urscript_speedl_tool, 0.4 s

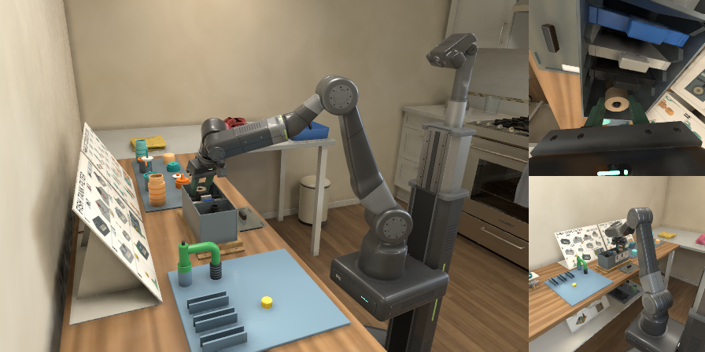R -200 460 1141, -27 91 30, -75 0 -66, 40. Base. Camera 573, 1 34 94, 100 -3 0

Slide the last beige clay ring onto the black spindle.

speedl(in_tool([0.020, -0.002, 0.046, 0.00, 0.00, 0.00]), a=5)
rq_move(185)
set_base([0.000, 0.000, 0.000])
